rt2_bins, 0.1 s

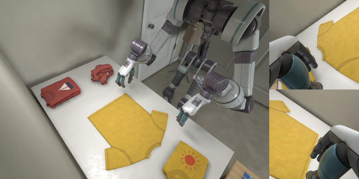R 642 -143 157, 0 0 -100, 100 0 0, 35, tips 22 30 153, 30 85 155, 6 86 155. L 577 275 164, 0 0 -100, -100 0 0, 40, tips 22 -27 153, 30 -87 155, 6 -88 154. Base. Camera 1097 387 841, -49 -48 -73, -74 67 5

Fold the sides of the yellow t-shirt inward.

0 128 127 121 128 128 128 202 128 130 128 128 128 128 128 128 128 126 120 122 128 128 128 181 128 128 128 128 128 128 128 129 128 128 128 128
